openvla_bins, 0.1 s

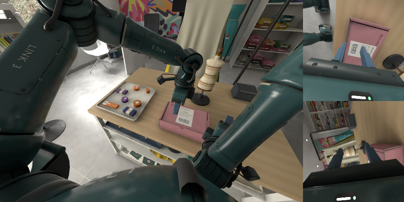R 273 94 377, 66 -28 69, -11 88 47, 62. L 114 31 453, -2 74 67, 39 -61 69, 41. Base. Head 16 42. Camera 482, 0 -74 -67

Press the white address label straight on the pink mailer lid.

128 128 128 128 128 128 163 121 122 125 129 128 128 163 128 128 128 128 128
